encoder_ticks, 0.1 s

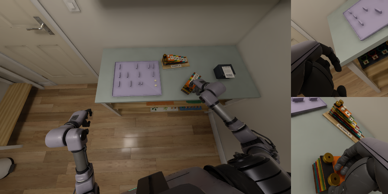R joints -17 49 113 29 -56 29, 426 -470 89, -1 -1 -100, 99 -12 -1, 31, tips 15 24 125, 23 70 126, 5 69 125, -11 40 66, -27 38 59. L joints -7 17 133 18 -87 5, 409 298 146, 0 0 -100, -99 15 0, 15, tips 15 -25 109, 23 -67 109, 5 -43 74, -11 -40 66, -27 -38 59. Torso joints 557. Base. Head -17 69. Camera 213 -17 784, 34 -11 -93, -29 -96 0
1859,2602,3330,2374,1410,2374,31,15,24,125,23,70,126,5,69,125,-11,40,66,-27,38,59,1968,2244,3564,2248,1055,2099,15,15,-25,109,23,-67,109,5,-43,74,-11,-40,66,-27,-38,59,557,0,0,2048,1853,2831

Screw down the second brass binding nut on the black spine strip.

1853,2719,3286,2702,1522,2012,31,15,24,125,23,70,126,5,69,126,-11,40,66,-27,38,59,1968,2243,3564,2246,1055,2098,15,15,-25,109,23,-67,109,5,-43,74,-11,-40,66,-27,-37,59,557,0,0,2048,1855,2831
